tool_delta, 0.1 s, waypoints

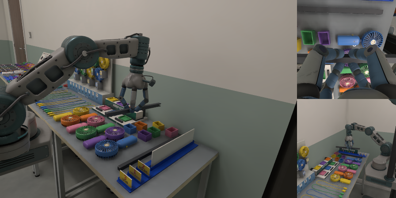R -51 283 759, -5 100 -5, -100 -5 -4, 21, tips 0 -20 156, 20 0 156, 0 20 156, -19 0 156. Base. Camera 464, 2 30 95, 100 -7 0

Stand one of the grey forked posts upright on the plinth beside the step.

R486510470499502499486t500526483i461500471m500461471r539500471 B500500500
